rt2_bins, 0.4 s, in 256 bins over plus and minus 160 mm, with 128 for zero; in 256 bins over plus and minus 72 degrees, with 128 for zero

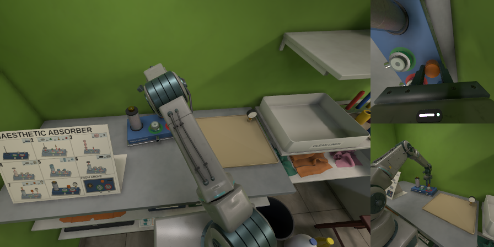R 689 172 86, 1 1 -100, 98 -19 0, 37. Base. Camera 2 139 723, 67 -10 -73, -15 -99 0

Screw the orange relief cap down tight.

0 128 127 127 128 128 144 135 128 128 128
